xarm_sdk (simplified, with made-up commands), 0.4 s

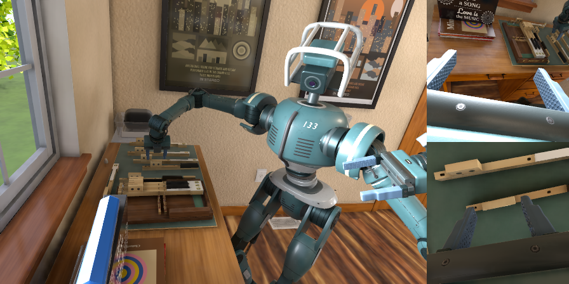R 376 -494 84, -19 -36 -92, -89 45 1, 63. L 299 291 357, 59 -70 -41, -74 -67 9, 110. Base. Camera 919 441 631, -64 -67 -39, -75 65 11
right.set_servo_cartesian([376.3, -494.5, 83.8, 179.4, -23.8, -116.3])
right.set_gripper_position(486)
left.set_servo_cartesian([298.9, 291.2, 357.1, 167.3, -65.4, -36.2])
left.set_gripper_position(850)
base.move(0.0, 0.0, 0.0)

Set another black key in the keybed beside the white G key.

right.set_servo_cartesian([375.8, -494.6, 63.5, 180.3, -23.3, -116.4])
base.move(-0.1, -0.1, 0.0)
